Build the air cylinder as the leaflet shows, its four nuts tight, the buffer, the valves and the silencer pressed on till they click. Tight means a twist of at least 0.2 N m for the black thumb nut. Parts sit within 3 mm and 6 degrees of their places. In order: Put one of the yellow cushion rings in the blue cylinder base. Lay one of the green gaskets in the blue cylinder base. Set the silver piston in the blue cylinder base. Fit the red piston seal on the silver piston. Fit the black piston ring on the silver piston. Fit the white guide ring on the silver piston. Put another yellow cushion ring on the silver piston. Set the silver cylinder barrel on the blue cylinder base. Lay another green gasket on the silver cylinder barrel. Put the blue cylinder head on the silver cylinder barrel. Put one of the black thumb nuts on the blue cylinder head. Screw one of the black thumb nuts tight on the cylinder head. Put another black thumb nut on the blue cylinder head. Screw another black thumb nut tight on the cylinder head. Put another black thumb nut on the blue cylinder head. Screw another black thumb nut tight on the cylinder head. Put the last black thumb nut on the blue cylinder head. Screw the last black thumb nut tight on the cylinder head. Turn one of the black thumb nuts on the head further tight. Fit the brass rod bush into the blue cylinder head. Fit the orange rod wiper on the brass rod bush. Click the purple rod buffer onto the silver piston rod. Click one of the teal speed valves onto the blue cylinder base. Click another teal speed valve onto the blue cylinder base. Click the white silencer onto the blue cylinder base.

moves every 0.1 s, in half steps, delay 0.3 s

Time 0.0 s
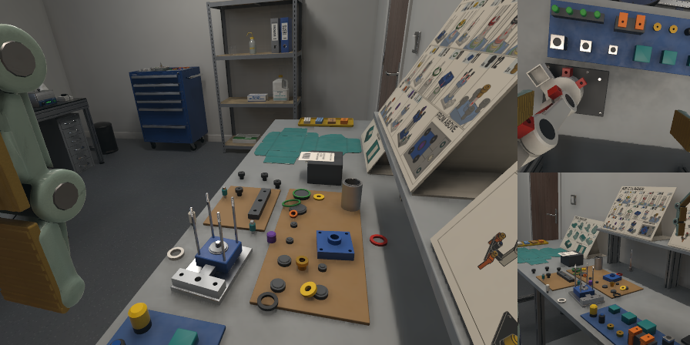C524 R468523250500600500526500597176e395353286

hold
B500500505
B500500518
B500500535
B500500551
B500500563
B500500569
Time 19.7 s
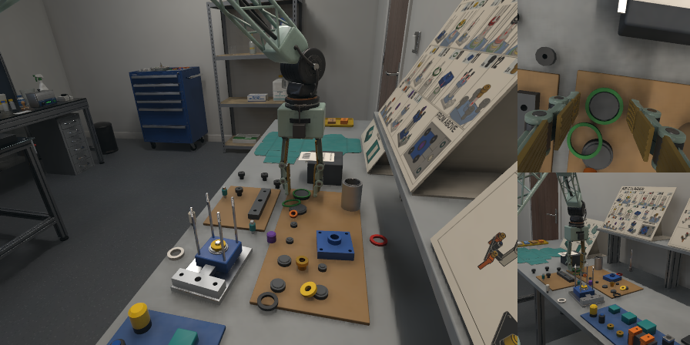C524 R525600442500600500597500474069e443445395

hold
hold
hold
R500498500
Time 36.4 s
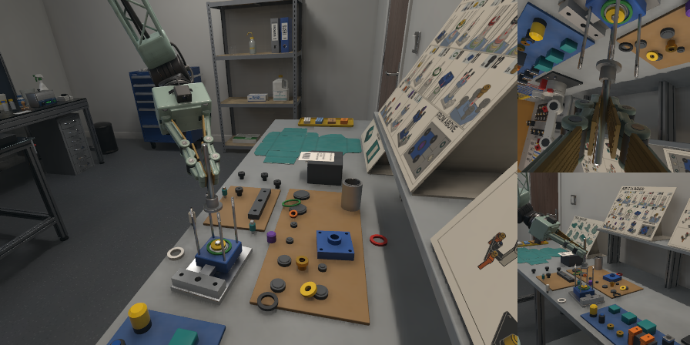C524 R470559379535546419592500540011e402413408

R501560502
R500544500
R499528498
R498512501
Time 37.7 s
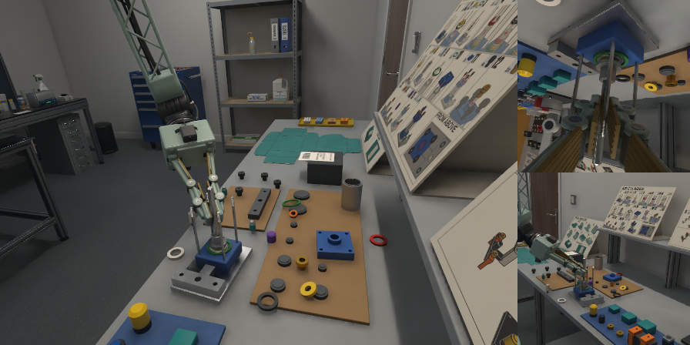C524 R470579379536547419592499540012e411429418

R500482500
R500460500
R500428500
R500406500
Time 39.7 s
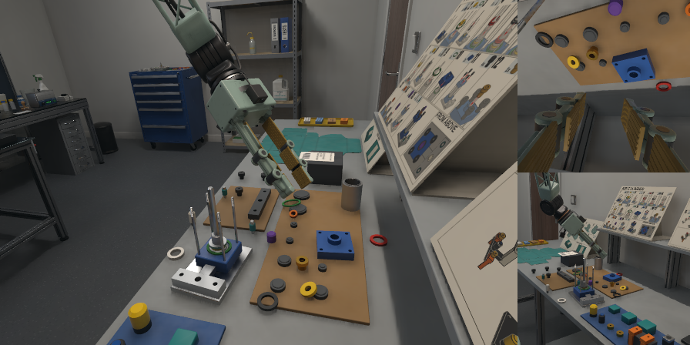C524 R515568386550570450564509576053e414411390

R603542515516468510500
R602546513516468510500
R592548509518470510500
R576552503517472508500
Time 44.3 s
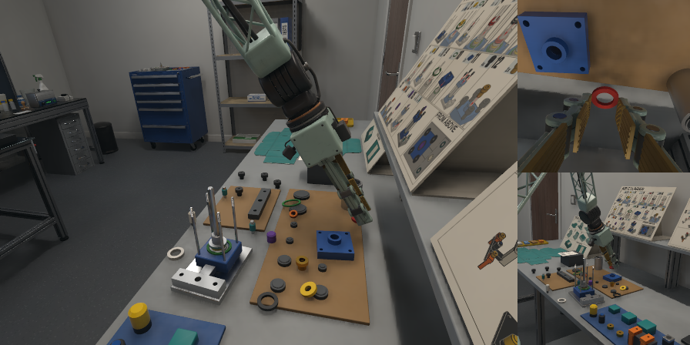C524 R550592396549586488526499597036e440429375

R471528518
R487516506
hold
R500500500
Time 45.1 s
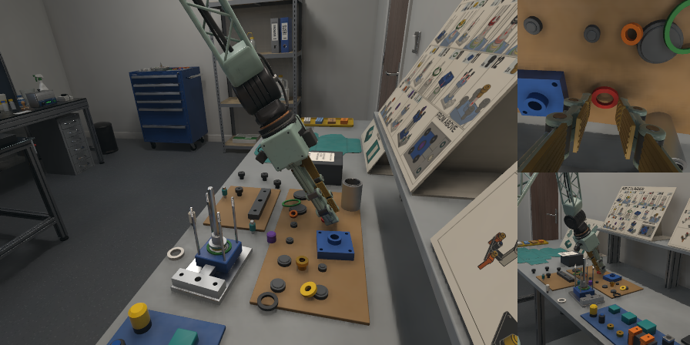C524 R537598405548587487526500597036e436428385

R502516499
R500512500
R500506500
hold
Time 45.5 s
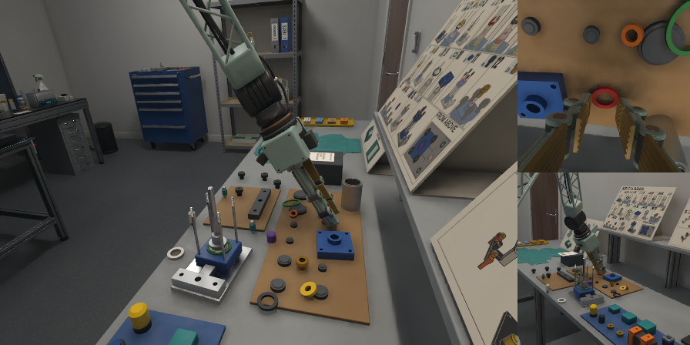C524 R537600405548587487526500597036e436429385

hold
R500502500500500500516
hold
hold
hold
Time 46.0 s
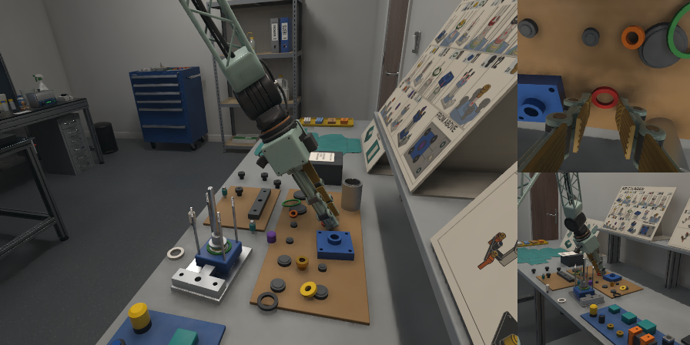C524 R537601405548587487526500597036e437431385

R500500500
hold
hold
hold
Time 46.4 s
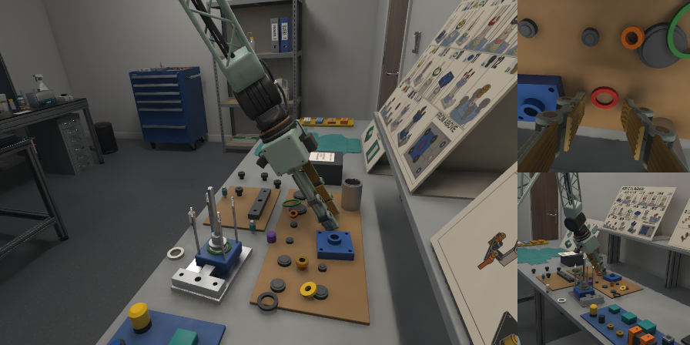C524 R537601405548587487526500597052e437431385

R498498501501500506500
R496494500504500514500
R496492500506500517500
R496492500506500519500
R497492503506500519500
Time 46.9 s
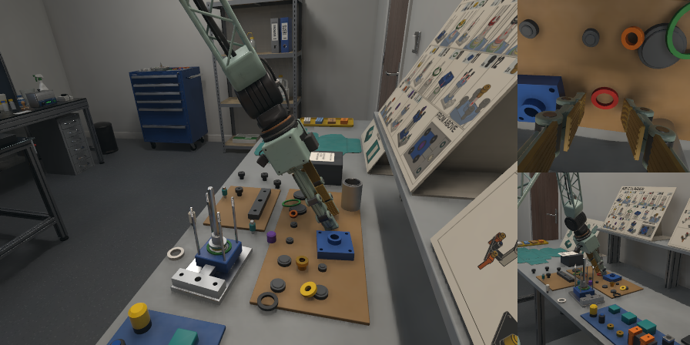C524 R537601405546588487526501597053e437430385

R495492502507500521500
R496492502506500524500
R497494499508500527500
R500500500509500531500
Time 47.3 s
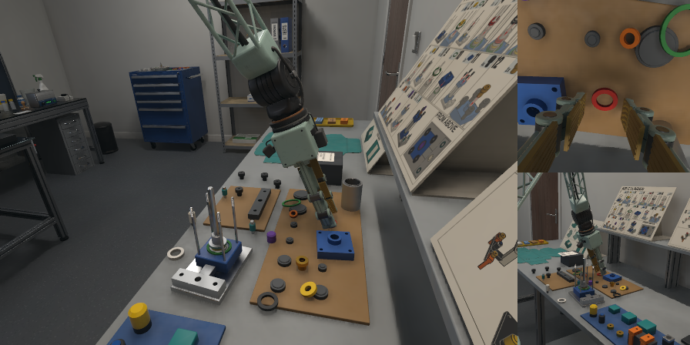C524 R536599405535593490526500596053e438430382

R506502499510500533500
R511508500510500533500
R510510498510500526500
R505516498507500516500
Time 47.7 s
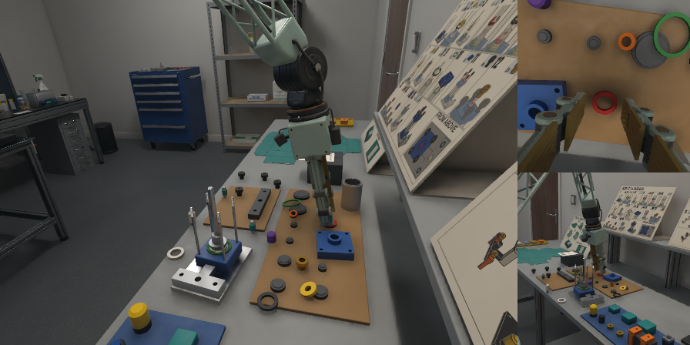C524 R536598405517598495527501596053e442432377

R502520499
R500520500
hold
hold
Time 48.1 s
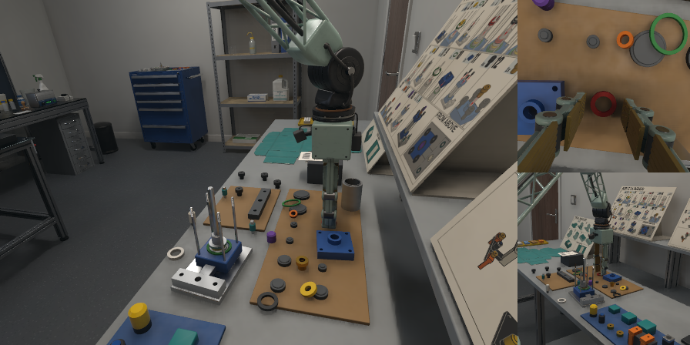C524 R538600405501600499526501596053e450441374

R499500498500500500500
hold
R500500500501500502476
hold
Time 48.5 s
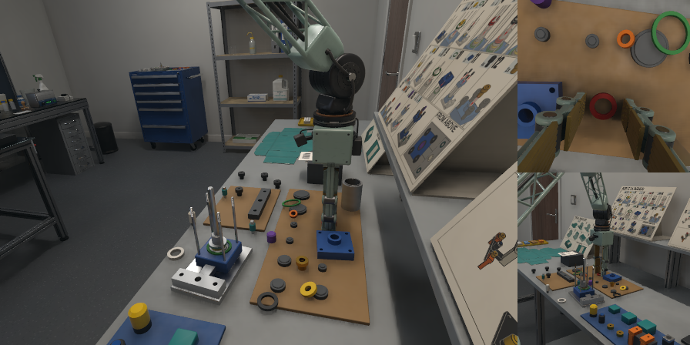C524 R538602405501600500526500596053e451443374

R500500500500500500500
R500500500
hold
hold
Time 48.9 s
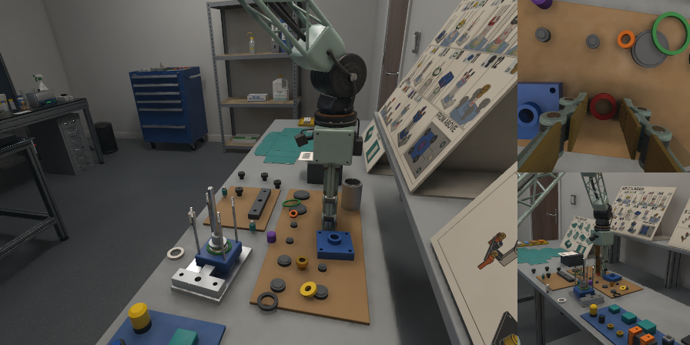C524 R537602405500600500526500596040e452443373

R500498500
R500484500
R500472500
R500466500
R500474500
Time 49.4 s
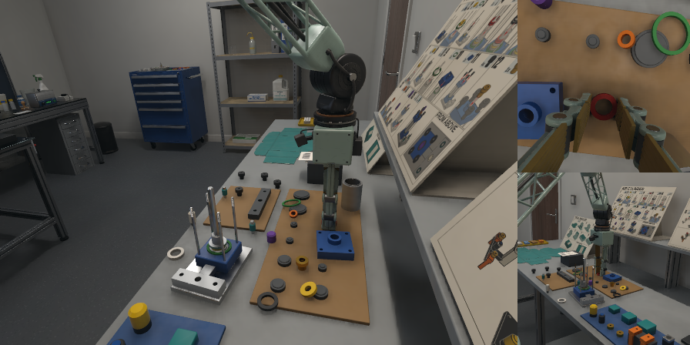C524 R538602405500600500526500596037e452443373

R500486500
hold
hold
hold
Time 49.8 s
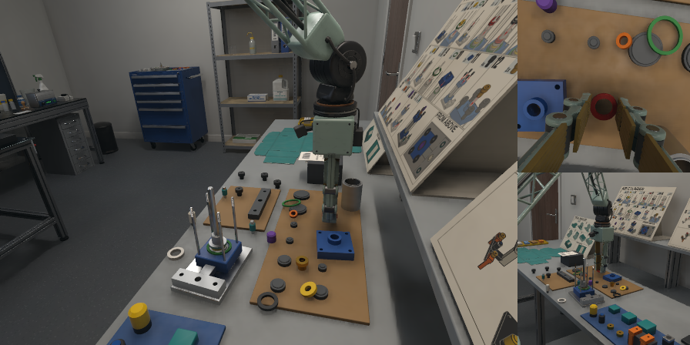C524 R538596405500600500526500596037e450439373

R497482499
R489464496
R467444486500502500500
R445438474500504500500
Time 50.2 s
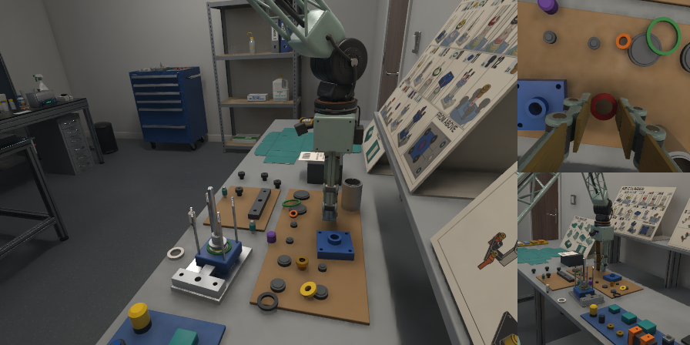C524 R538596405500600500526500596037e450439373

R423438466
R416440463499504503500
R411444463498504505500
R410442461
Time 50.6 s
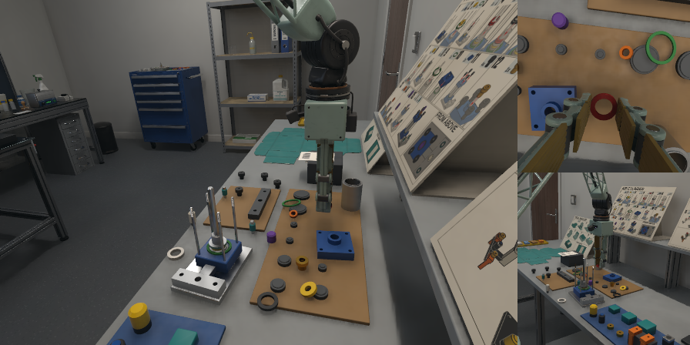C524 R531586402501600500528499596037e443429370

R410442461499504507500
R410444461
R410444461498504505500
R410444461498504505500
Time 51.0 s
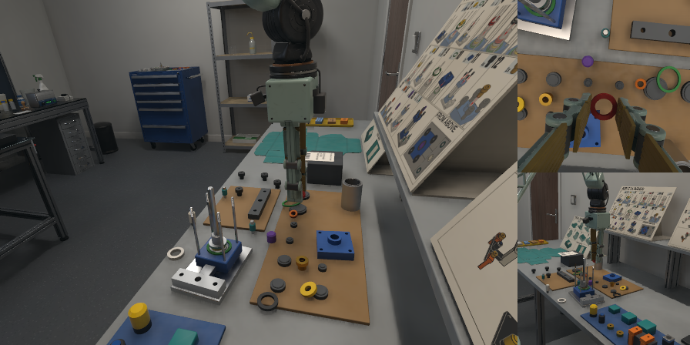C524 R514574395503600501530498595037e428411364

R410442461
R410444461499504507500
R414446464
R422454467496504506500
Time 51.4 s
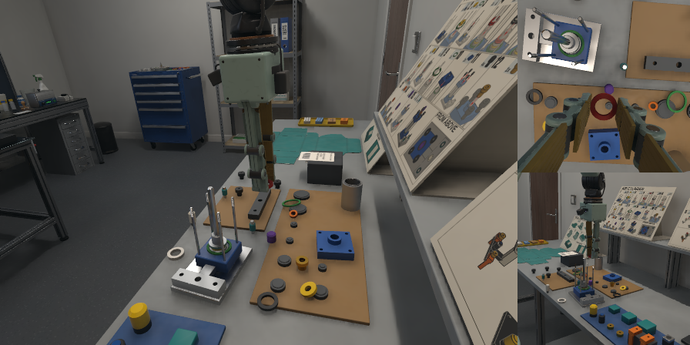C524 R495562386503600501533498594037e412397357

R438476473
R456500480498502505500
R475522489
R489526496500502504500
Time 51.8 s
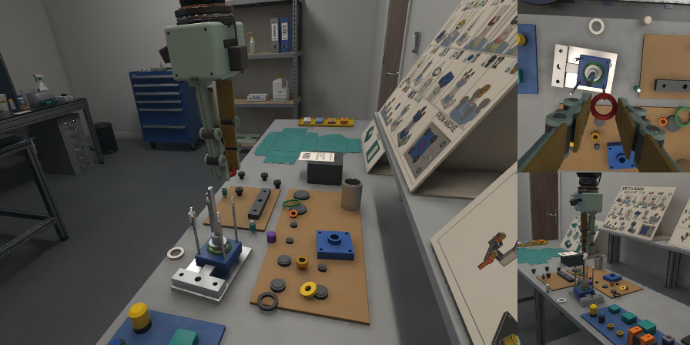C524 R478551379502600501535498594037e395385350

R497520499
hold
hold
hold
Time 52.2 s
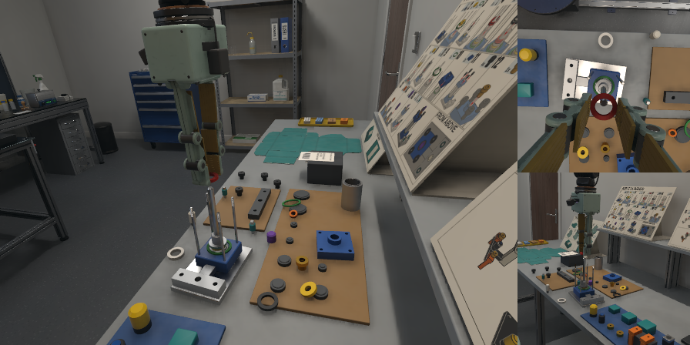C524 R471554376500600500536500593037e393384349

R502512499
R503526501
R503548501
R500564500
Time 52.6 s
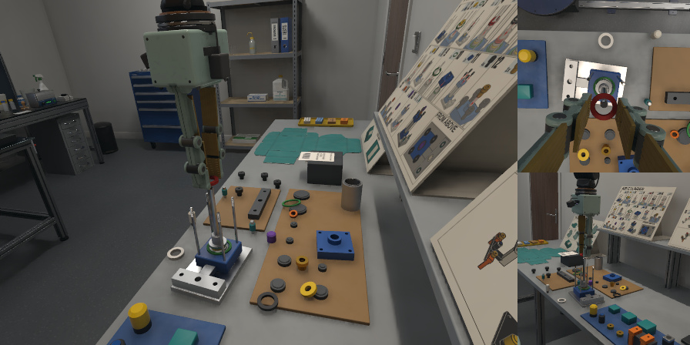C524 R471555376500600500537500593037e394385350

R502574499
R500576500
R500572500
R500568500
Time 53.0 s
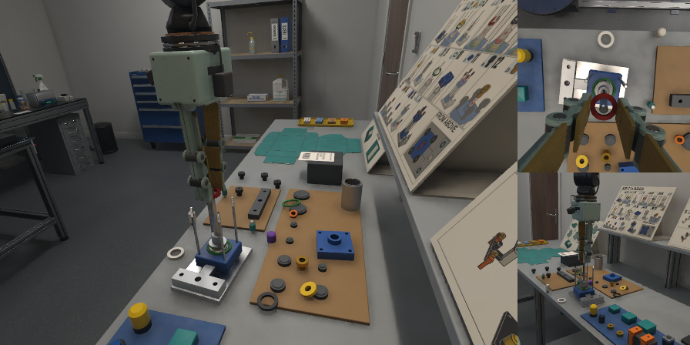C524 R472563376499600500537500593037e400388352

R499558498
R499544498
R498534501
R500530500
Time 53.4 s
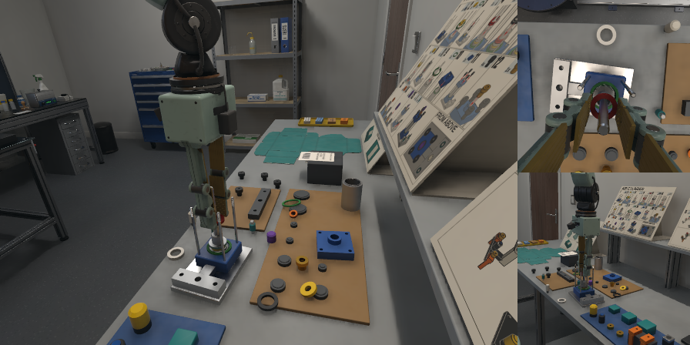C524 R472577376499600500537500593037e411396355

R500528500499500498500
R500522500
hold
R500502500
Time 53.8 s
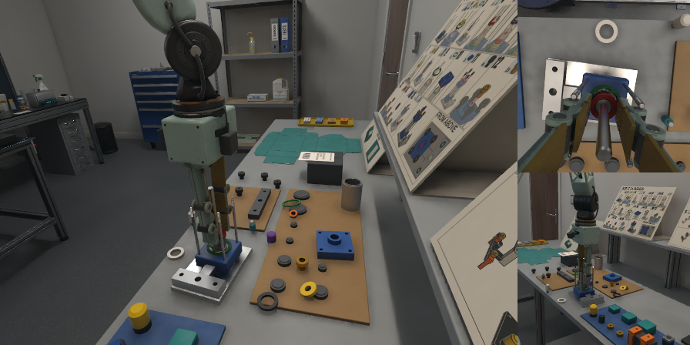C524 R472587376500600500537500593037e416400357

hold
R500502500
R500500500500500500514
R500500500500500500509
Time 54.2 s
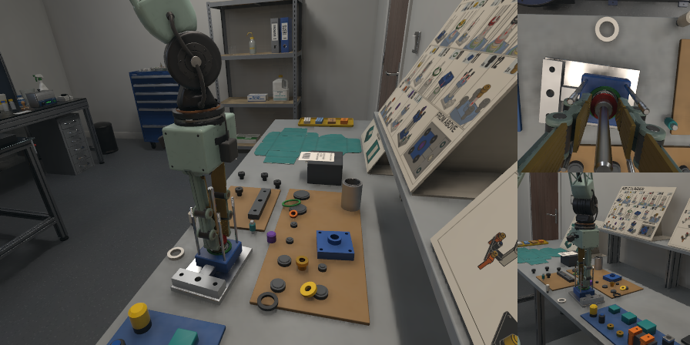C524 R472590376501600500537500593037e418401358

hold
hold
hold
hold
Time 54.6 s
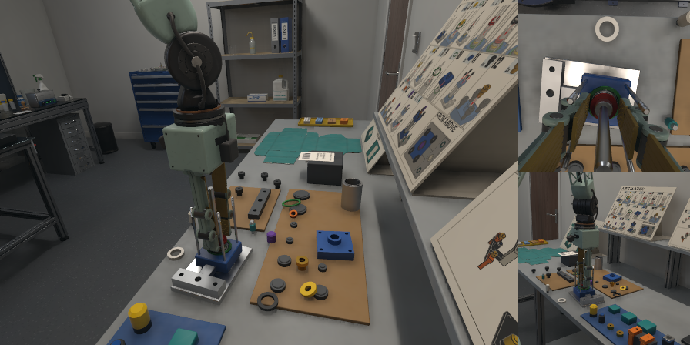C524 R472590376500600500537500593048e418401358

R500484500
R500462500
R500430500
R500408500
R500394500
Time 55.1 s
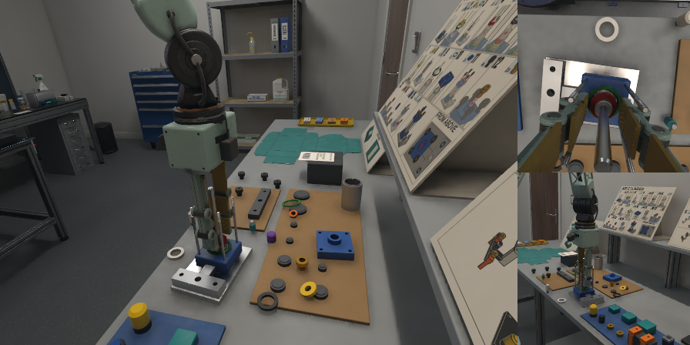C524 R472588376500600500537500593046e417401358

R500392500
R500400500499498503500
R502408499499494503500
R509434491499484503500
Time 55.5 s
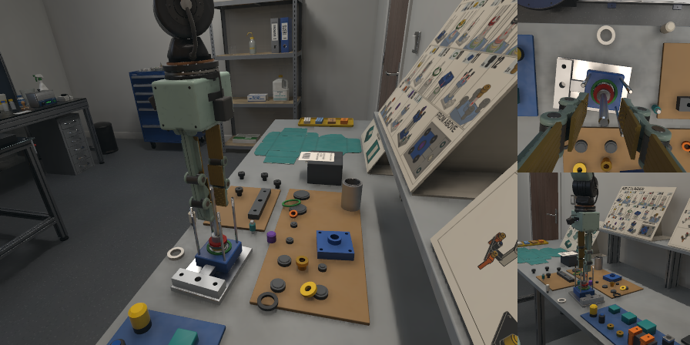C524 R472569376501600500537499593046e405391353

R517462479499474503507
R533500461501466502500
R545528445501462502500
R558548434500458500500
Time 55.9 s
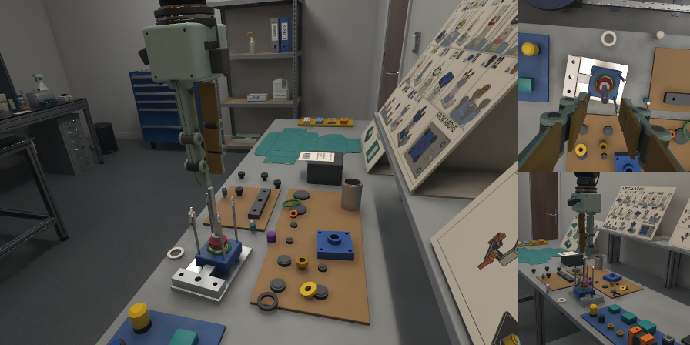C524 R472552375501600500529500596046e393384349

R560552429498456501500
R559556427497454499500
R558562430498454496500
R550574440498452496500
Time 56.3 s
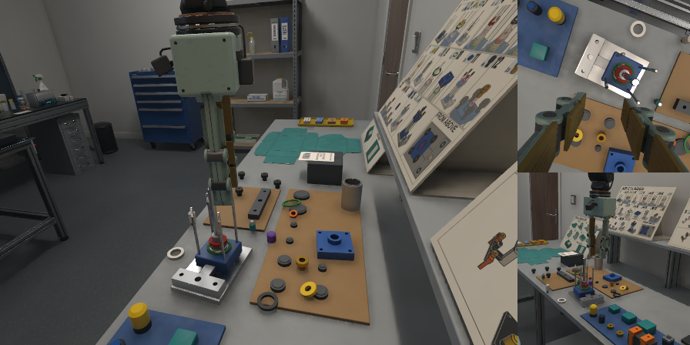C524 R482558363499600501501499600053e400387345

R543582450498450496500
R531588466497454497500
R517582479498460495500
R507562492498472495500
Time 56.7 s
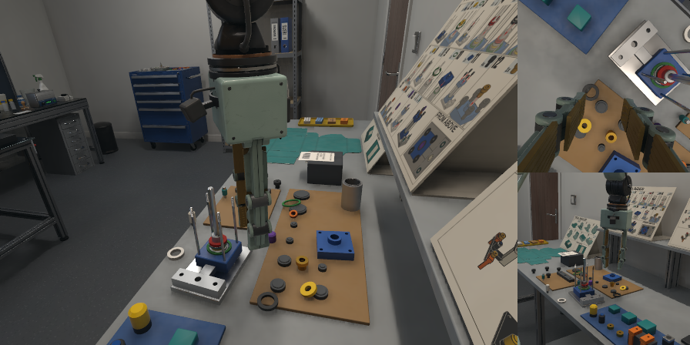C524 R493571350498600501467498595053e416396339

R501540497498482496500
R497516499
R500506500
hold
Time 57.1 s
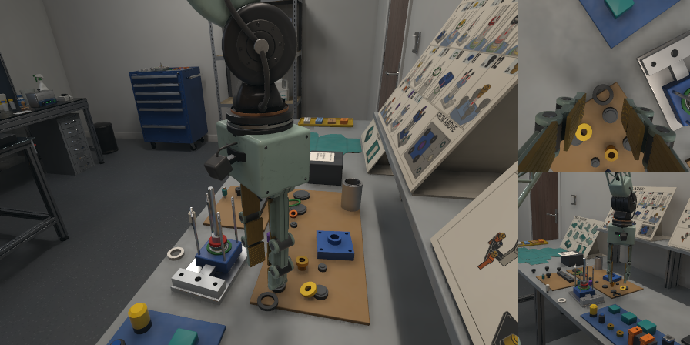C524 R497585346499600501446499584053e428406338

hold
R500518500
R500536500
R502558499
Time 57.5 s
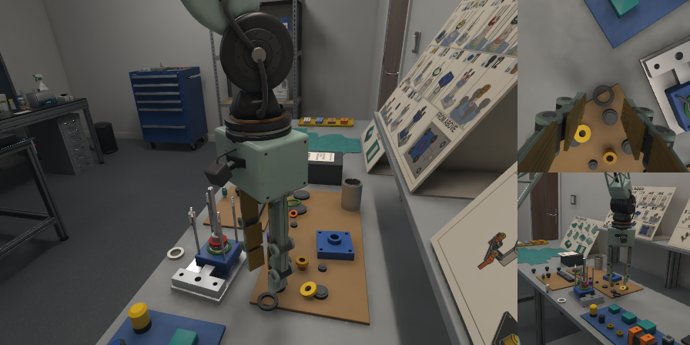C524 R497587346500600500443500582053e429407338

R500564500
R500556500499500498500
R500536500
R500514500
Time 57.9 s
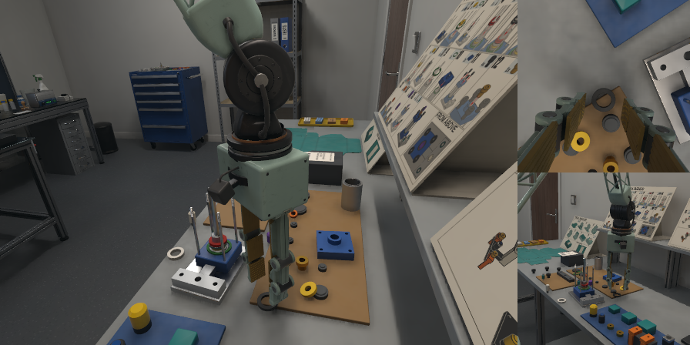C524 R497596346499600500443499582053e433410338

hold
hold
hold
R500500500500500500475
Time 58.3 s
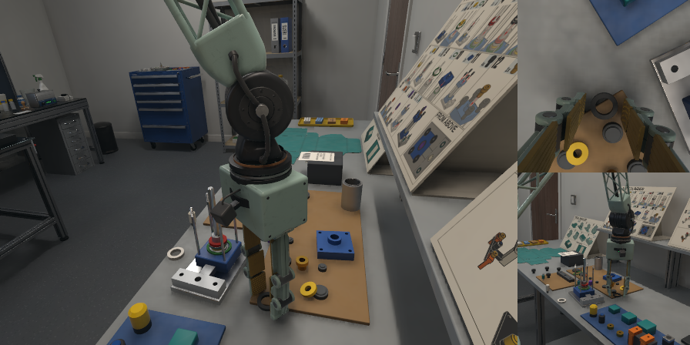C524 R497602346500600500443500582053e438416339

hold
hold
hold
hold
hold
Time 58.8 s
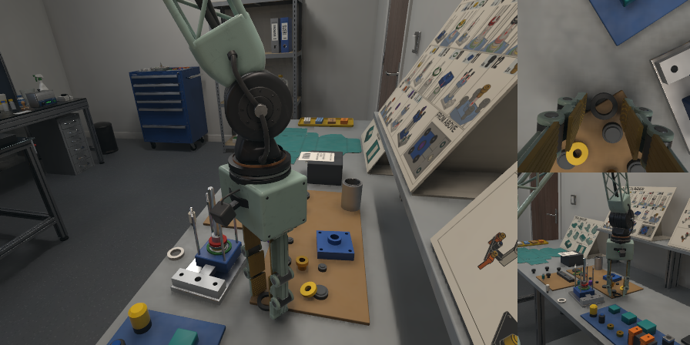C524 R497602346500600500443500582044e438415339

R500492500
R500478500
R500468500
R500470500
R500480500
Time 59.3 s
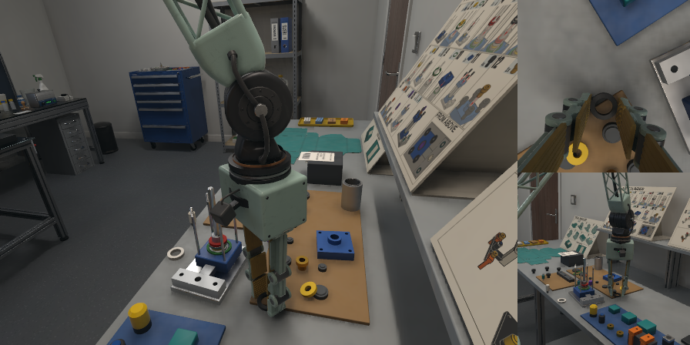C524 R497602346500600500443500582037e438415339

hold
hold
R500500500
hold
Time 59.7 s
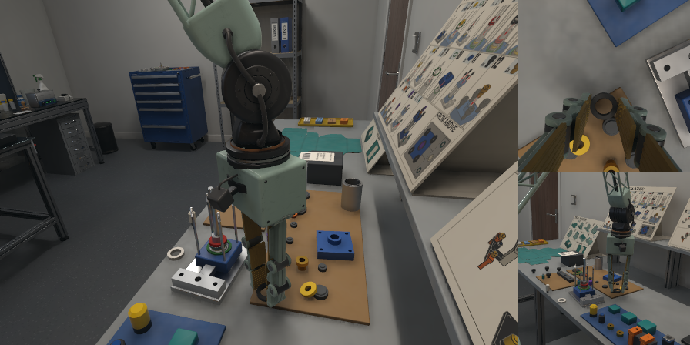C524 R497596346500600500443500582037e434412339

R500490500500498500500
R498476501500494500500
R494450505500488500500
R489422514500482500500
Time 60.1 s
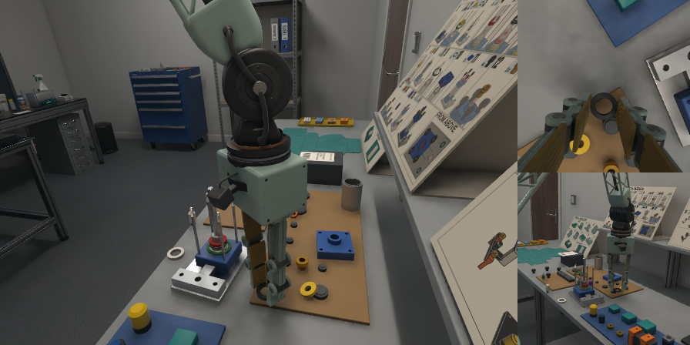C524 R497596346500600500443500582037e434411339

R483406521501478502500
R478400525499476503500
R477402528499476503500
R476400529499476503500
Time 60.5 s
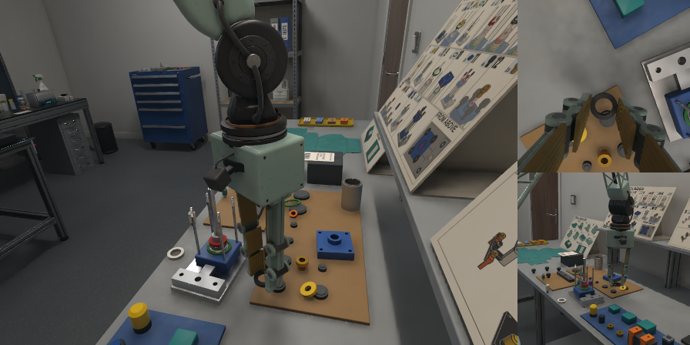C524 R496586347501600500437501577037e427405339

R471408533502474504500
R462418543502472504500
R454438558500472504500
R442464572499474503500
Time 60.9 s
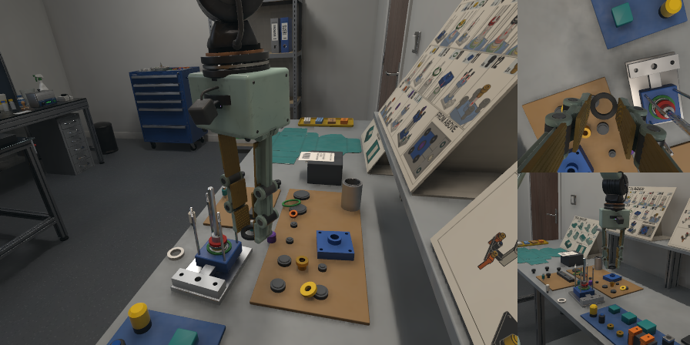C524 R492568352502600500426501567037e411393340

R439490574499476503500
R440502571502478504500
R454508554503482503500
R472514535503488503500
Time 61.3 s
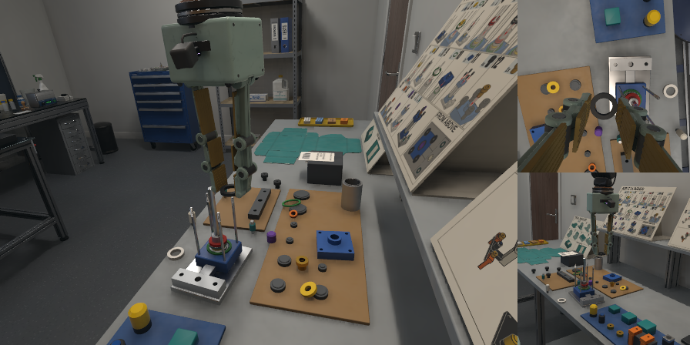C524 R482552364501600499413502549037e398386344

R484512518503494503500
hold
hold
hold
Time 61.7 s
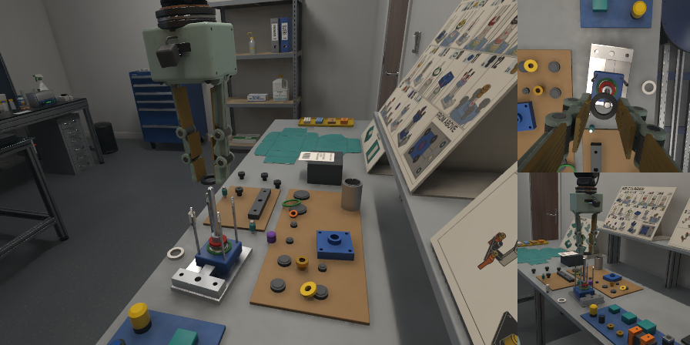C524 R472553375501600499407502537037e393384350

R500502500
hold
R500504500
R502514499
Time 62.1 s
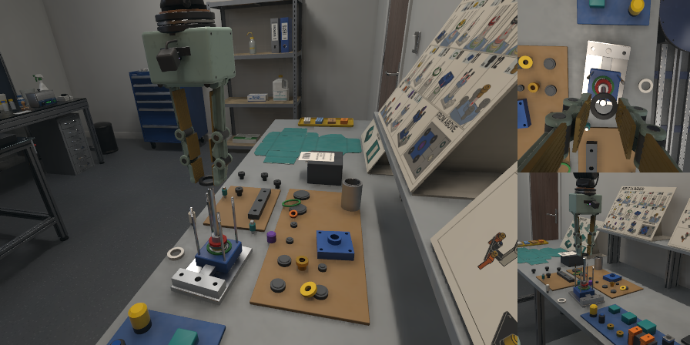C524 R471554376500600500407500537037e393385350

R502532499
R502556499
R502574499
R502582499
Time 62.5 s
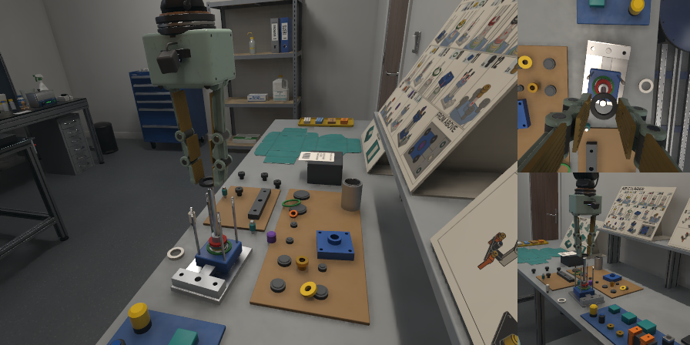C524 R471555376500600500407500537037e394385350

R500582500
R498578501
R500570500
R500554500
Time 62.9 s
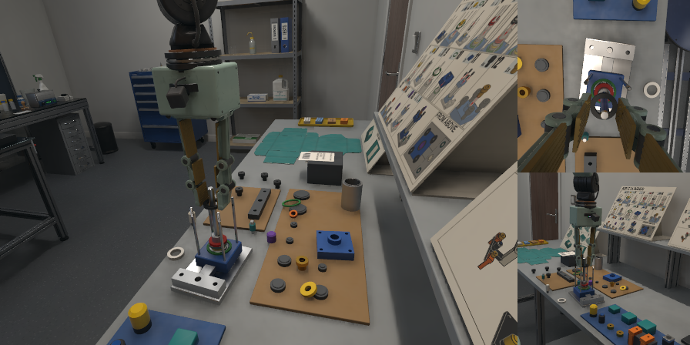C524 R472569376499600500407499537037e404391353

R499538498
R500526500
R500524500
R500514500
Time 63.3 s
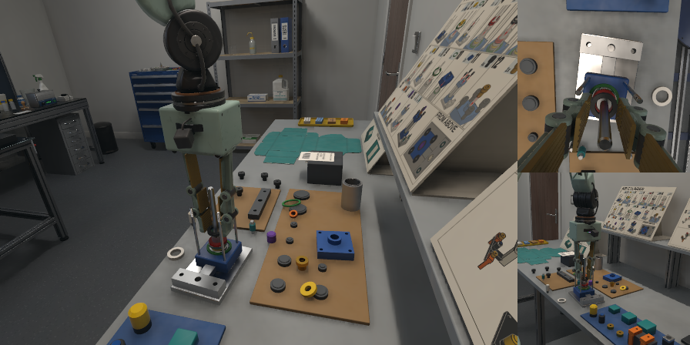C524 R472583376500600500407500537037e414398357

hold
R500502500
hold
R500502500500500500515
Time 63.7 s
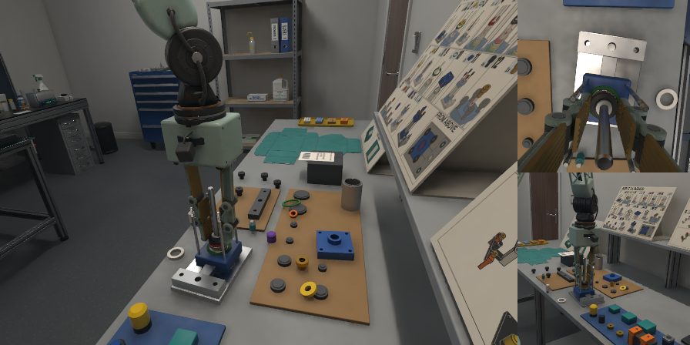C524 R472588376500600500407500537038e417401358

R500502500500500500508
hold
hold
hold
